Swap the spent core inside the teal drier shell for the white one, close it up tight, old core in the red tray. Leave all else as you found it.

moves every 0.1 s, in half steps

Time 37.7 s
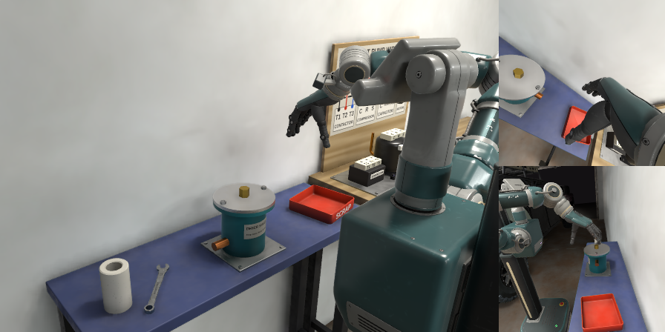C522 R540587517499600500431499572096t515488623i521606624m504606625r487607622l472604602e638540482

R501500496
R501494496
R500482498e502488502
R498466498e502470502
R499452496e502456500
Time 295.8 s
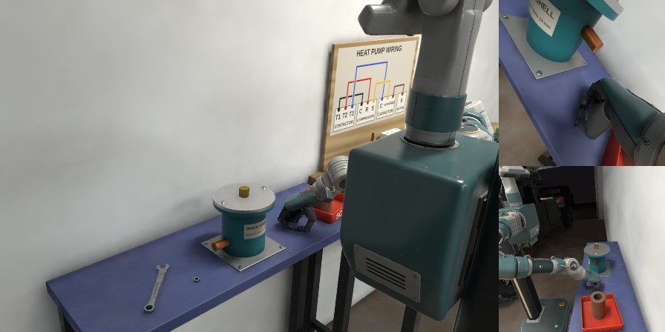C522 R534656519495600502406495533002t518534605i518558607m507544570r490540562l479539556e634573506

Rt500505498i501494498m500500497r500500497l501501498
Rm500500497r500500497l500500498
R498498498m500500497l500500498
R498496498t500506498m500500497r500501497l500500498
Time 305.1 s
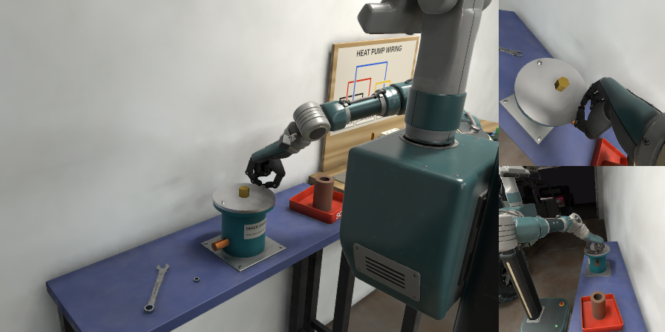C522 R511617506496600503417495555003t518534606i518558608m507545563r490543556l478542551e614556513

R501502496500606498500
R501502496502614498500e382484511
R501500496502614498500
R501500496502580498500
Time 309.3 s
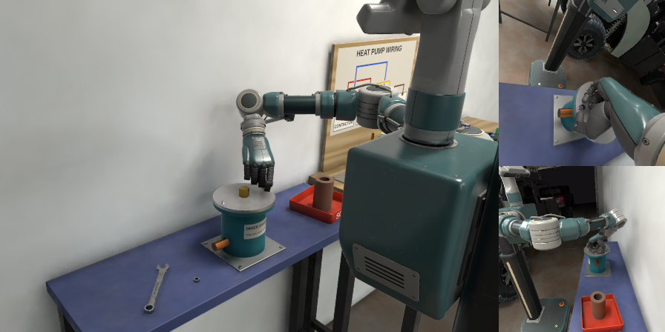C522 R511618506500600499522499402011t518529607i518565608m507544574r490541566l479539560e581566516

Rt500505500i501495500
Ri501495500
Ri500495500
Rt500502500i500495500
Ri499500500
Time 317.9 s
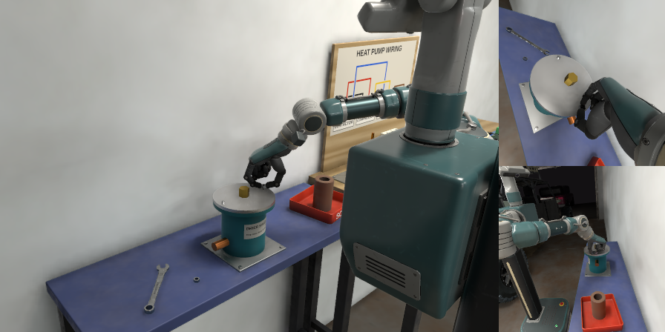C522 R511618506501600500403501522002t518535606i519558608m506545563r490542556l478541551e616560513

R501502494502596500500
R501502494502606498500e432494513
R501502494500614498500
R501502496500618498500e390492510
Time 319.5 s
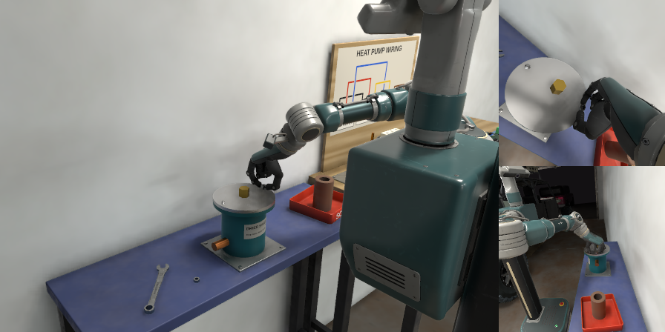C522 R512618506501600499420501561009t517530606i519562608m506545563r490542556l478541551e611561515

R496496499500408502500t500499500m500499506r500499506l500498505
R498498500500414502500m500500506r500499505
R498498500499418504500m500500506e510504497
R498498500500418502500m500499505r500500502l501500502
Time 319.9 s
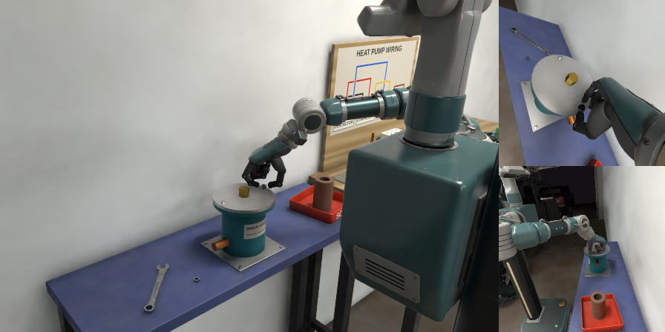C522 R511618506501600500400501504011t517529606i518565608m506544570r490540562l478539556e617561513

R498498498500418502500r500500502e483520506
R499500496500416502500m500500502r500500502l501500502
R499500496500406500500r500500502l500500502
R499500496500392500500r500500502
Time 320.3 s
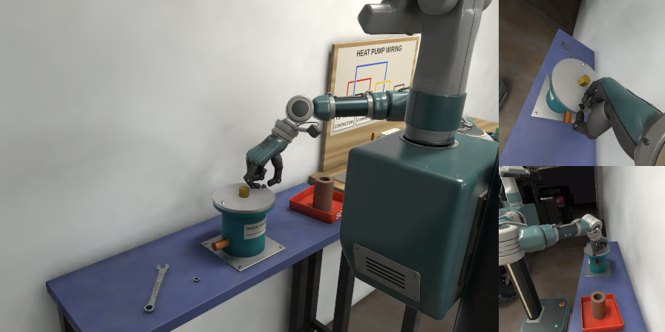C522 R511618507500600500415500448011t518529606i518565608m506544574r490540564l479539558e611565515

R499500494500384500500l500500502
R499500494500380502500
R499498492500380500500e393508502
R501498494500382500500e394496497
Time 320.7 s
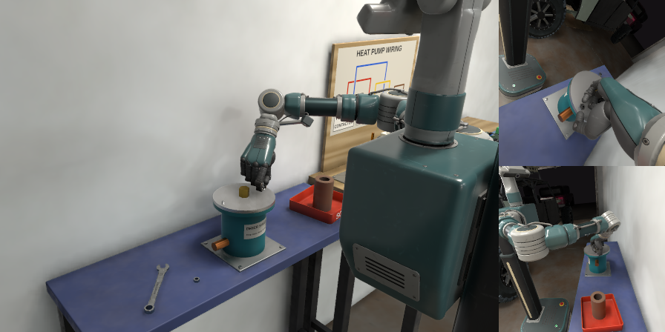C522 R511618506499600500479500402011t518529606i518565608m506544574r490540566l479539560e592569517

R501498494500414498500
R502502496500456498500
hold
hold
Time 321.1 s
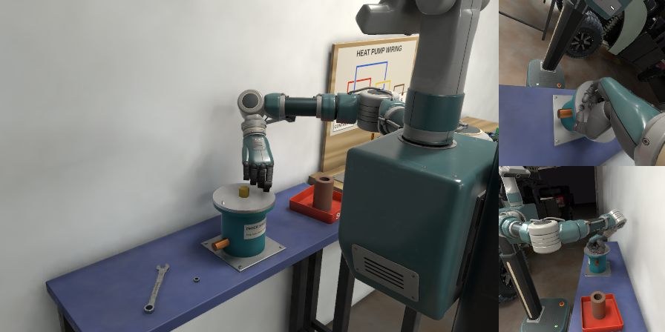C522 R511618506500600499518499402011t518529606i518565608m506544574r490540566l479539560e582568516

hold
hold
Rt500501500i500499500
Rt500505500i500495500
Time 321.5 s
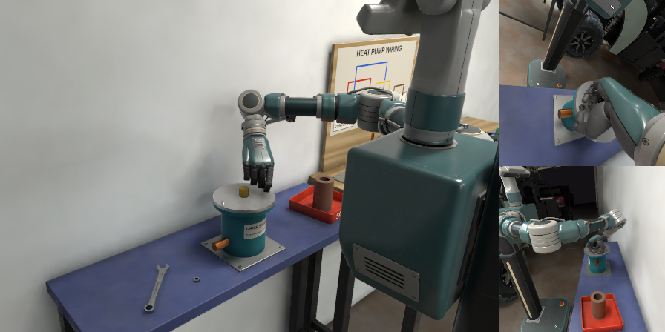C522 R511618506500600500518500402011t518529606i518565608m506544574r490540566l479539560e582568516

hold
Ri500495500
Rt500502500i501495500
Rt500498500i501495500
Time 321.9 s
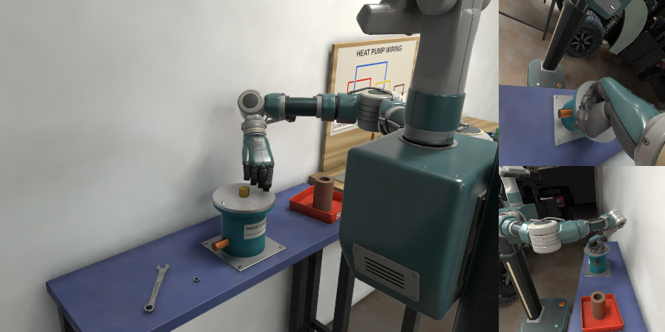C522 R511618506500600500518500402003t517533607i519558608m506544574r490540566l479539560e582568516

R500500498t500499499i500498499l500500499
Rt501504498i501496497m500500497r500500498l500500498
R500500500500502500500t501508496i501493495r500500497l501500497
R500498500500520500500m500500497r500500497
R502498498502546500500t501508497i502490495m500500497r500500497l501501497
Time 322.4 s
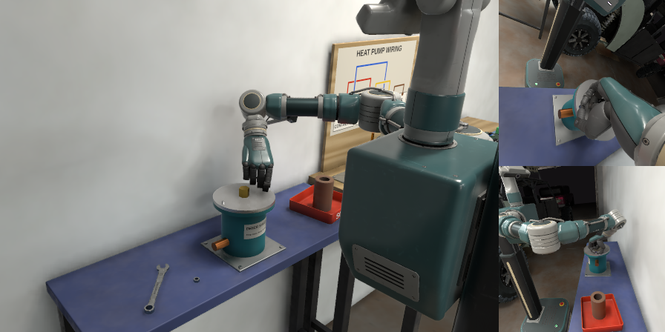C522 R511618506500600500510500400001t518535605i518558607m507544571r490540563l479539557e583568516

R502498498502578500500m500500497r500500497
R502498500502602500500t501507497m500500497r500500497l500500498
R502500500500616500500m500500497r500500497l500500498e607490498
R502500500500622500500m500500497l500500498
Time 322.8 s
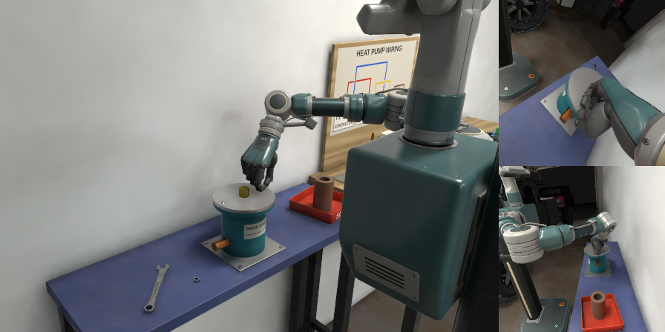C522 R511618506501600500444501417001t517535605i519558608m507544567r490540559l479540554e599568516

R500498500500616502500m500500497r500501498l500501498
R500498500500604502500e574474485
R500498498500594502500m500501498r499501498l500501498
R500498498500588500500
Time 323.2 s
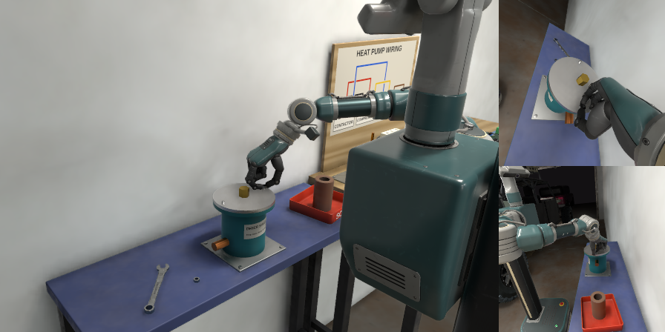C522 R511618506501600500403501474001t517535605i519557608m507545564r490541557l478541552e614563514

R501498496500584500500
R501500496502582500500m500500499r500502499e506478497
R501500496502584500500
R501500496500586500500e477482503
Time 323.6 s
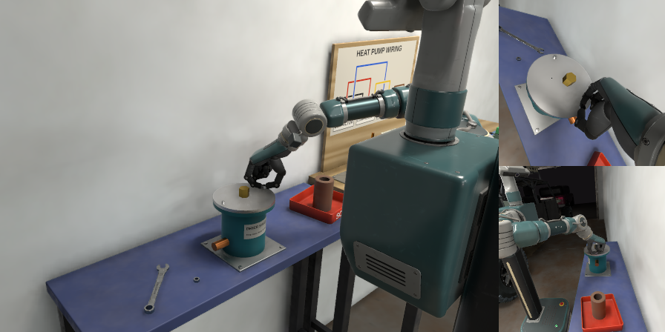C522 R511618506501600500405501531002t517535605i519557608m507545563r490543556l478541551e616559513

R501500496500590500500
R501500496500600498500
R499500496500612498500
R499500496502618498500e390490512
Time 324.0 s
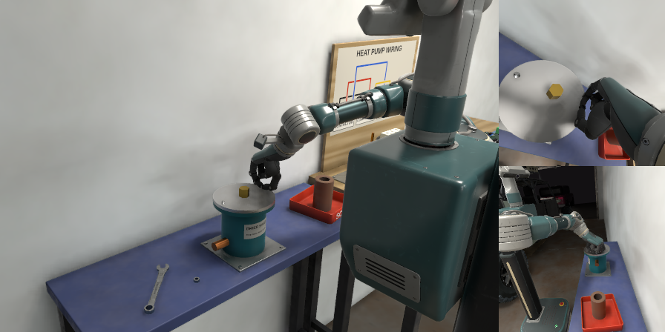C522 R511619506500600499448501585002t517535605i519557608m507545563r490543556l478541551e605558515

R499498496502608498500
R499498496502566498500
R499500496500526498500
hold
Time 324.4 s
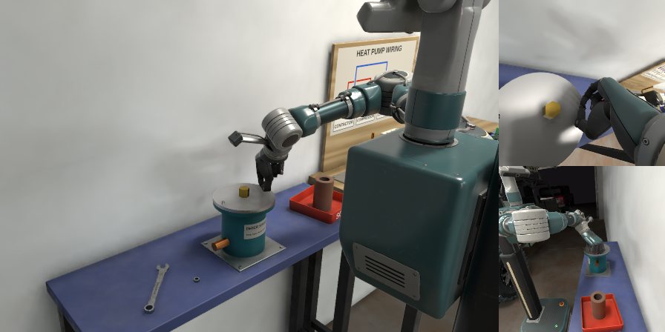C522 R511618506500600500485500599002t517535606i519557608m507545563r490543556l478541551e590557516

hold
hold
R500498498500496500500t502507497i501492496
R502498498500490500500t501503499i500496498
R502496498500466500500t500499500i500501500
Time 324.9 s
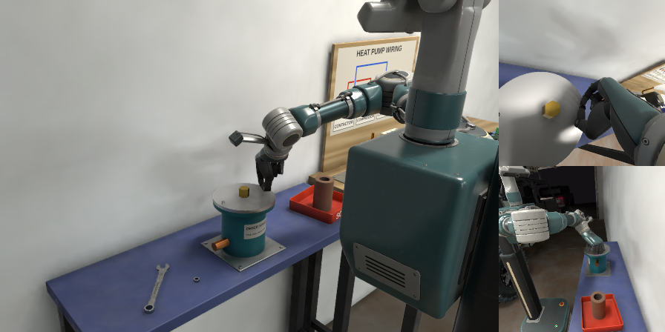C522 R511618506500600500482500598002t517535606i519557608m507545563r490543556l478541551e591557516

R500496498500438500500e565498498
R500496498500414502500t500498500i501501500
R500496498500400502500t500497500i500502499
R500498498500394502500t500496500i500503499e591508485
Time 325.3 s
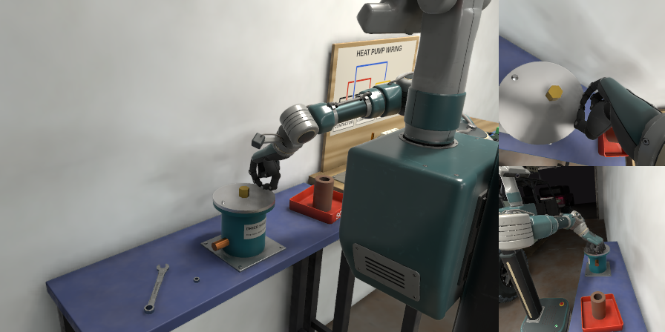C522 R511618506501600500435501576006t517532606i519560608m507545563r490543556l478541551e606558515

R498498498500396502500t500496500i499506499m500499505r500498504l500500503
R498498500500406502500t500498500m500499506r500499504l500499503e550496488
R498498500500414502500i499502500m500500506r500498507l501498506
R498498500498420502500m500500506l500499503
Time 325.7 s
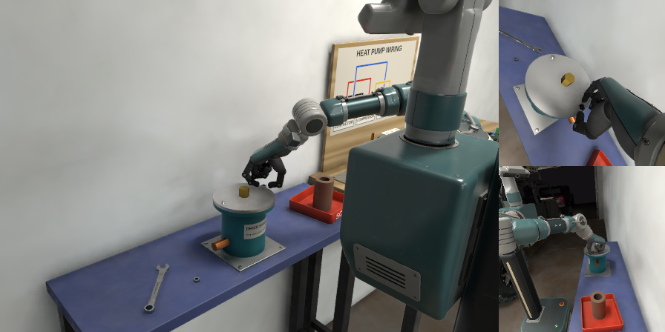C522 R511618507501600501402501519011t517529606i518565607m507544568r490541561l478540555e616557513

R498500498498420502500m500500505r500500503l500500503
R498498500500420502500r500500502l500500502e487534506
R498500498500416502500m500500502r500500502l501499503
R499502496500408500500r500500502l501500501
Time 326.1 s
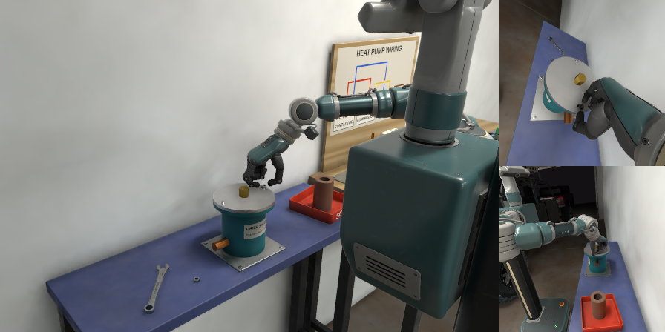C522 R511618507501600500407501465011t517529606i518565607m507544574r490540565l478539559e614562514

R499500494500398500500l500500501
R499498494500394502500
R499498494500392502500
R501498494500392500500
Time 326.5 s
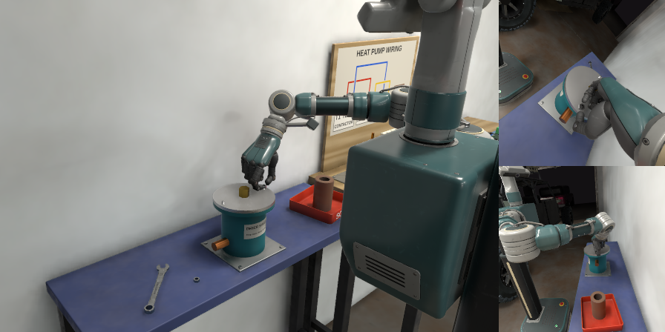C522 R511618506500600500452500412011t517529606i518565607m507544574r490541566l478539559e600567516

R501498494500390500500l501500500e399500501
R501498494500392500500e400488493
R501500496500410500500
R502502496502450498500
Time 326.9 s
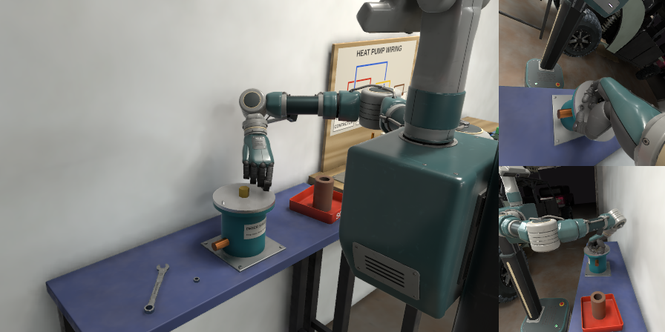C522 R511617506499600499522499402011t517529606i518565607m507544574r490541566l479539559e581566516

R502506498
hold
hold
R500500498500500500500
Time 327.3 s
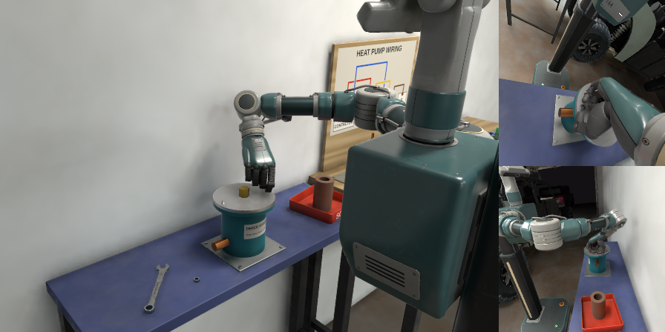C522 R511618506500600500528500404011t517529606i518565607m507544574r490541566l479539559e580567515

hold
hold
Rt500502500i500498500
R499498496t500504501i500496501
Rt500504500i500495500
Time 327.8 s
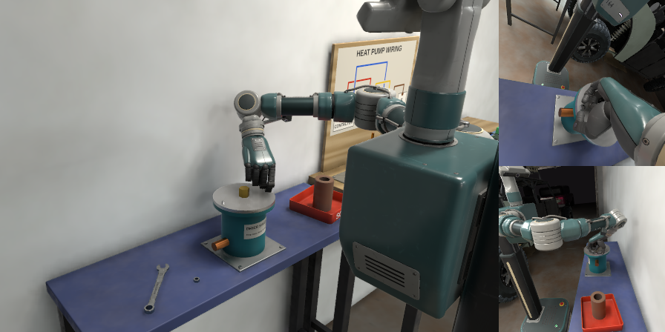C522 R511618506500600500529500404008t517530606i518563608m507544574r490541566l479539559e580567515

Rt500504500i500495500
Ri500495500
Rt500502500i500497500
Rt500499500i500498499
Rt501502498i501495497m500500498r500500498l500500499
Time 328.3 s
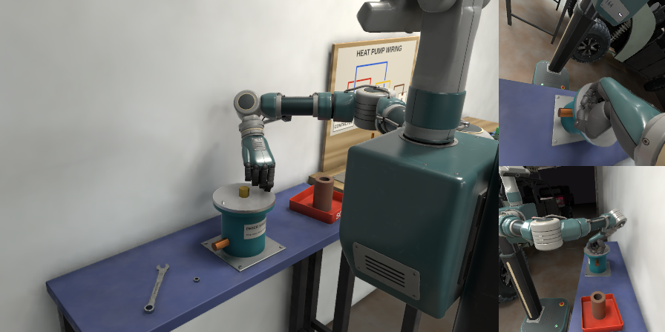C522 R511618506500600500529500404003t517533606i518559608m507544574r490541565l479539559e580567515

Rt501506496i502492495m500500497r500500497l500500497
Rt501507496i502491495m500500497r500500497
R500498498500504500500t501508497i502490495m500500497r500500497l501500497
R502498498502534500500m500500497r500500497
R502498500502572500500m500500497r500500497l501501498
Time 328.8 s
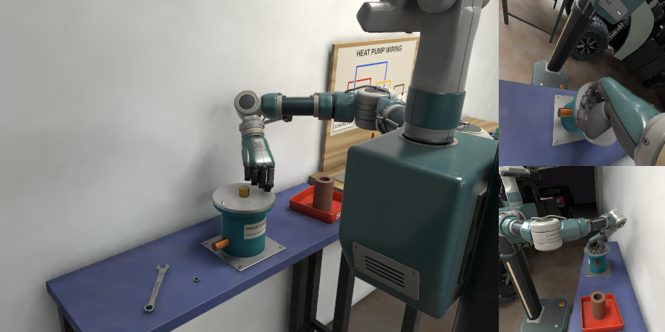C522 R511618506500600500521500402001t518535606i519557608m507544569r490540561l479539555e581567516

R502498500500604500500m500500497r500500497l500500498
R502500500500616500500m500500497l500500498
R502500500500622500500m500500497r500501497l500500498
R500500500500620500500
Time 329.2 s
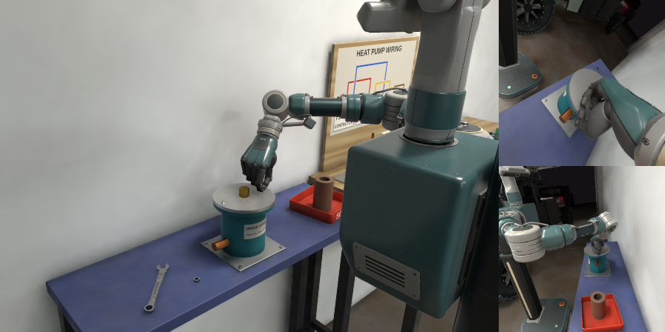C522 R511618506501600501449501414001t517535606i519557608m507544566r490541558l479540553e601568516

R500498500500612500500m500501497l500501499
R500498500500602502500
R500498498500594502500r499501499l500501499
R501498496500586502500e532434488
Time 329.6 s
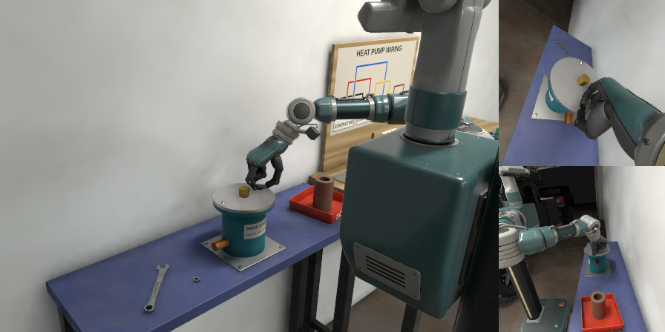C522 R511618506501600500405501470002t517535606i519557608m507545563r490542557l478541552e615566514

R501500496500580500500
R502498496502580498500e509464495
R503500494500586498500
R501500496500588500500
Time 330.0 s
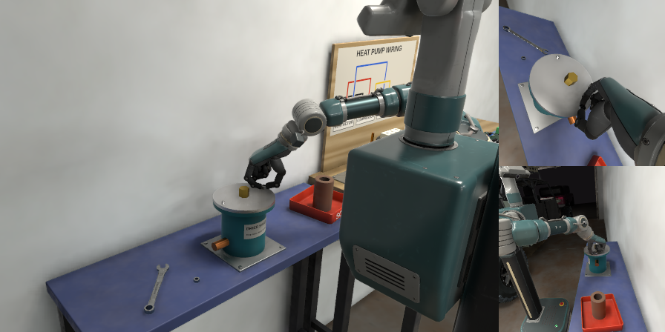C522 R511619506501600500403501525002t517535606i519557608m507545563r490542556l478541551e616558513

R501500496500596500500
R501500496502606498500
R499500496502614498500
R499500496502618498500
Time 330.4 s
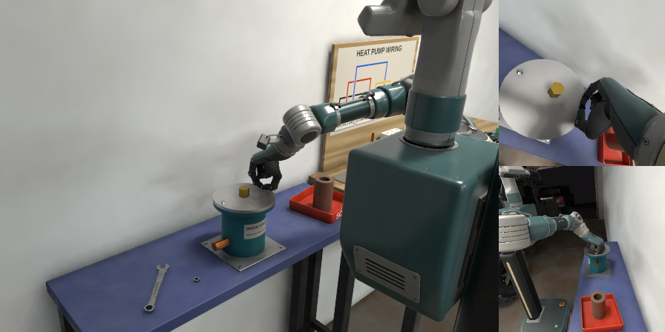C522 R511619506500600499443500582002t517535606i519557608m507545563r490542556l478541551e603558515

R499500496502600498500e402496506
R499500496500558498500
R501500496500520498500
hold
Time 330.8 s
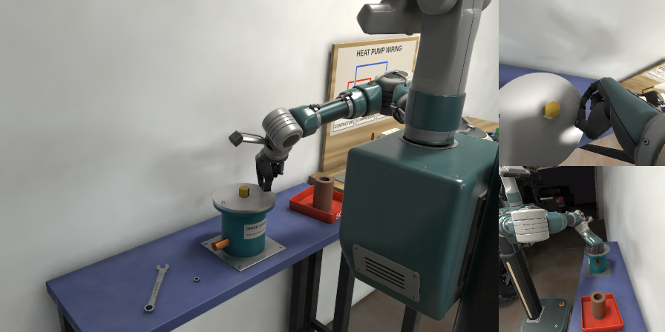C522 R511619506499600500484500599002t517535606i519557608m507545563r490542556l478541551e591557516

Rt503508496r500501499l500501500
hold
hold
R501498496500498500500t501505498i500495497
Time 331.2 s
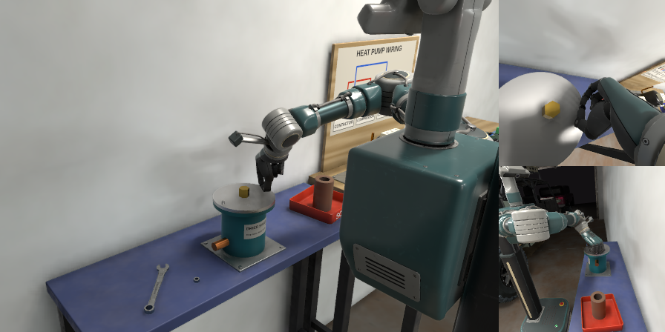C522 R511619506500600500484500599002t517535606i519557608m507545563r490543556l478542551e590557516

R501498496500490500500t500501500i500499500
R500496498500464500500t499499500i500501500
R500496498500438500500t500498500i501501500
R502496498500414500500t500497500i500501499e589504495
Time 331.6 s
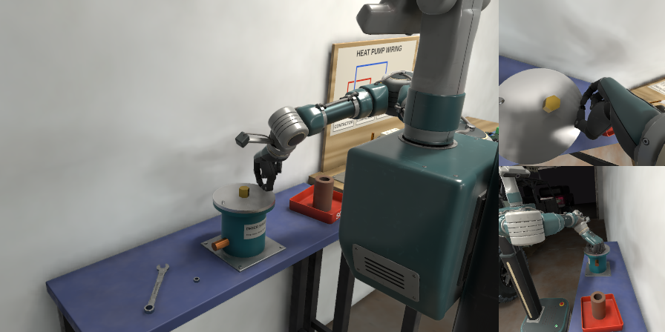C522 R511618506500600500463500593004t517533606i519559609m507545563r490543556l478542551e597558516

R500496498500400502500t500497500i500502499
R500496498498394502500t500496500i499506499m500499504r500498503l501498502
R498498498498396502500t500498500i498507499m500498507r500498506l500499503e574500485
R498498500500404502500i499504500m500498507r500498506l501498505
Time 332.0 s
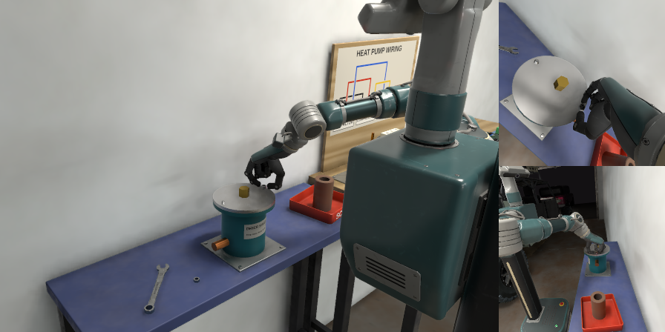C522 R512618506501600499412502547010t517529606i518565607m507544567r490541559l478541553e613558514

R496496499499414504500i499500500m500500506r500500502l500499503
R498498500499420504500m499501504r500500502
R498498500500420502500m499501503r500499503l500500502
R498500500500420500500m500500502e487526506
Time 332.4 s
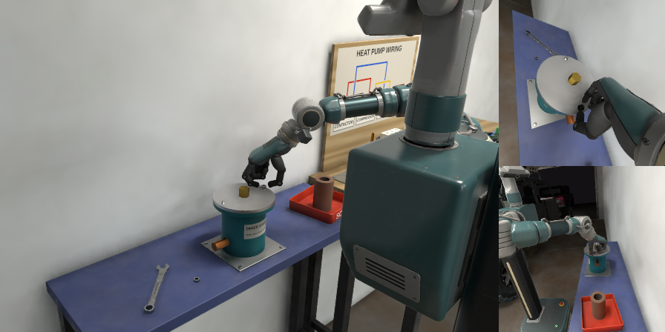C522 R511618507501600500400501491011t517529606i517565607m506544573r490540563l478540556e616560513

R498500498500414500500r500500502
R499502494500406500500r500500502l501500502
R499498494500398502500r500501502
R499498494500394502500
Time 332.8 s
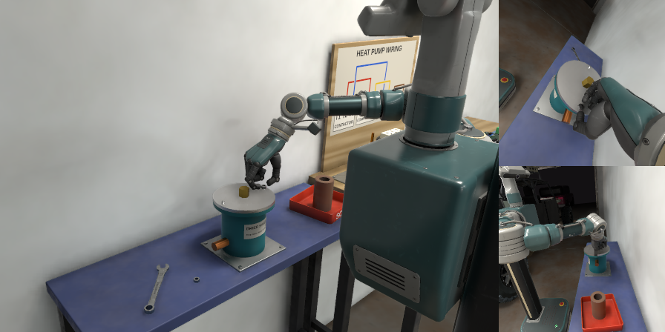C522 R511618506501600500425501434010t517529606i517565608m506543574r490540566l479540559e608565516

R499498494500392502500
R499500494500390500500
R501500494500390500500e395500501
R501500494500390500500e400488493
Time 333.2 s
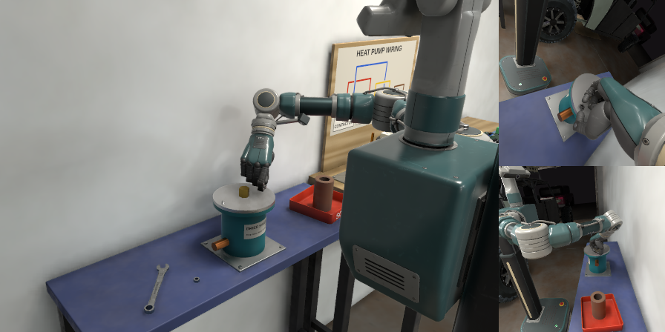C522 R511618506500600500490500400010t517529606i517565608m506543574r490540566l479540559e589568516

R501500496502410500500
R502504496502450498500
R502506498502484498500
hold
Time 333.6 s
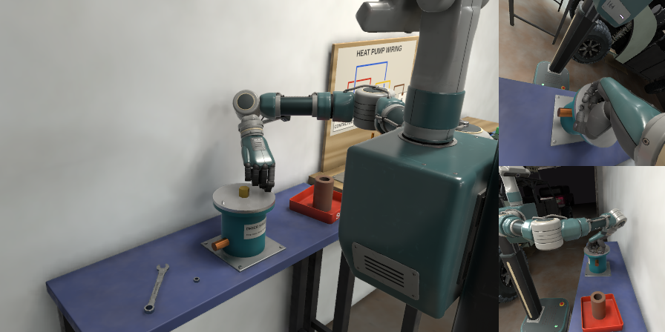C522 R511618506500600500531500405010t517529606i517565608m506543574r490540566l479540559e579567515

hold
hold
Rt500502500i500498500
Rt501505500i501495500
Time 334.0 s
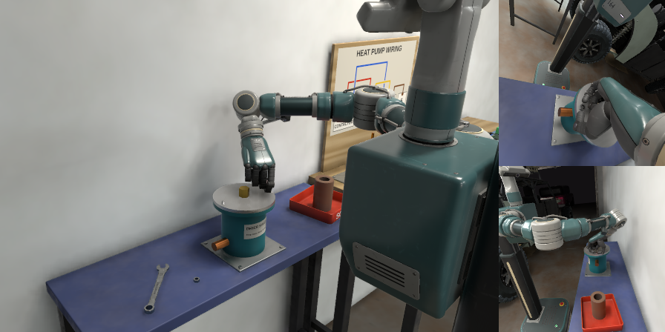C522 R511618506500600500530500405010t517529606i518565608m506543574r490540566l479540559e579567515

R502498498
Rt500503500i500495500
Ri500495500
Rt500501500i499500500
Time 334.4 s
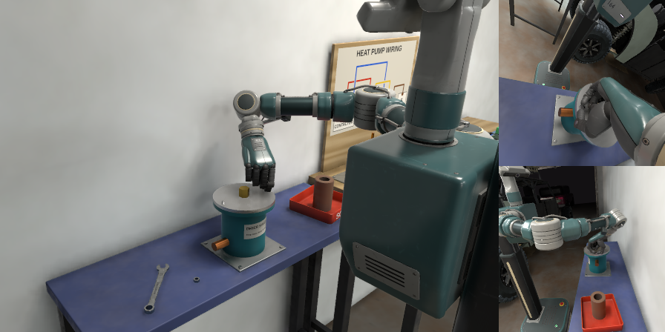C522 R511618506500600500530500405003t517534606i518559608m506543574r490540566l479540559e579567515

Rt500500499i500498498r500500499
Rt501504497i501495496m500500497r500500497l500500498
R500500498500504500500t501507496i502491495
R500500498500536500500t501506497m500500497r500500497l501500497e528500506
R502500500500576500500t501507497i502491496m500500497r500500497
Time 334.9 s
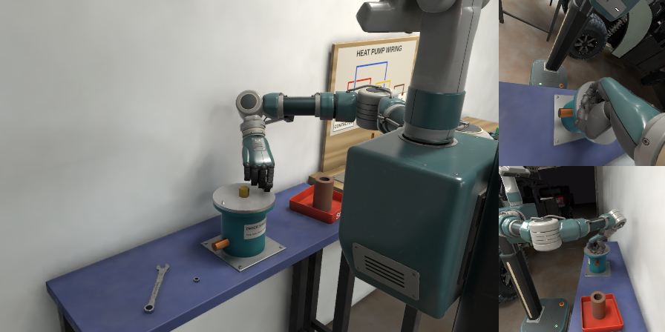C522 R511618506500600500516500401002t518535605i519559607m507543571r490540563l479540556e581567516

R502500500502606500500m500500497r500500497l501501498e594500508
R502500500500618498500m500500497r500500497l500500498
R502500500500622500500m500500497r500500497l500500498
R502500500500622500500
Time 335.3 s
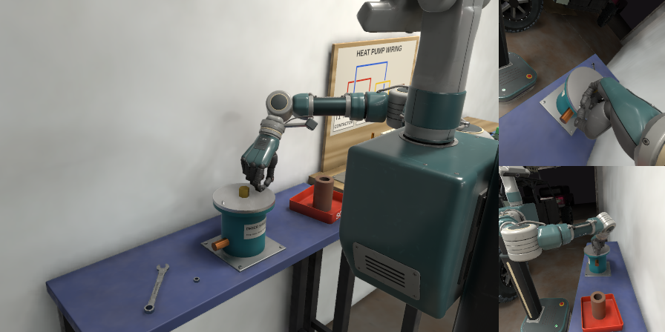C522 R511618506501600500440501420001t518535605i519559608m507543567r490540559l479540554e600567516

R502500500502612500500m500500497r500501497l500501498
R500500500500602500500e564462486
R500500498500594502500
R500500498500588502500m500501498r500501499l500501499
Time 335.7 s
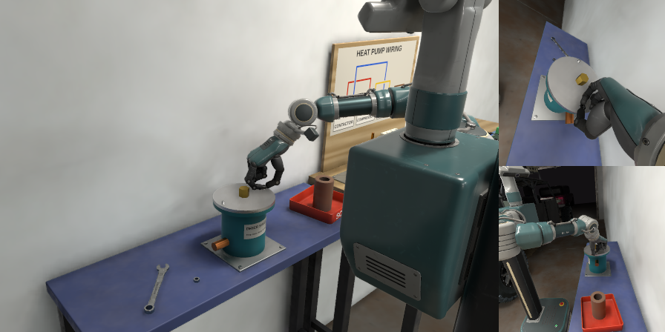C522 R511619506501600500403500477001t518535605i519559608m507543564r490541557l479541552e614561514

R502500498500582500500
R502500496500580498500
R501500496500584498500m500501500r499501499l500500499
R501500496500590500500
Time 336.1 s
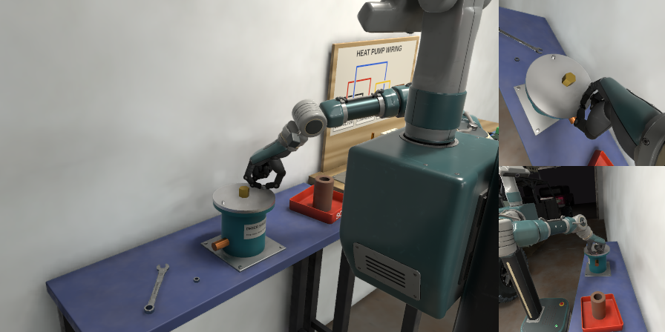C522 R511619506501600499406501533002t518535605i519559608m507545563r490542556l478542551e616559513

R501500496502598500500
R501500496502606498500
R499500496500614498500
R499500496500618498500e388496510
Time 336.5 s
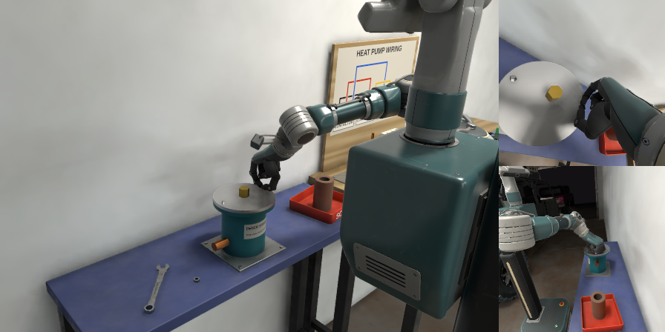C522 R511619506500600499453500588002t518535605i520558608m507545563r490542556l478542551e603558516

R499500496502596498500
R499500496502552498500
hold
R500500498498502500500
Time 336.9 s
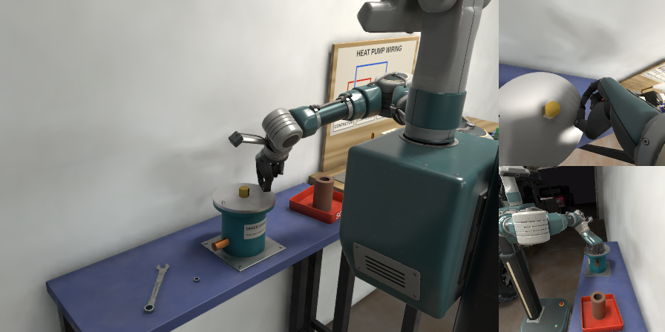C522 R511619506499600500484500599002t518535605i519558608m507545563r490542556l478542551e591558516

hold
Rt501506498i500493497
R501500496500496498500t500502499i500498499
R502498496500490498500t500499500i500501500
